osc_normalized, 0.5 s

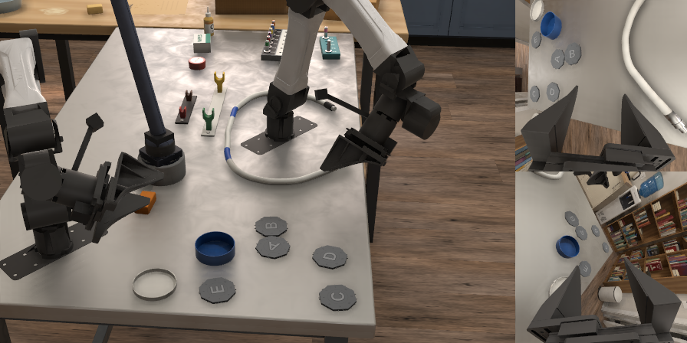R 242 -196 175, 57 72 -40, 51 7 86, 75. L 296 197 68, -11 -62 -78, -44 73 -52, 75. Camera 1070 -743 838, -61 58 -54, 70 72 -1

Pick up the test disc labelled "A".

[-0.018, 0.073, 0.004, -0.085, -0.054, 0.183, -1.00, 0.055, -0.156, -0.041, 0.153, -0.331, -0.460, -1.00]
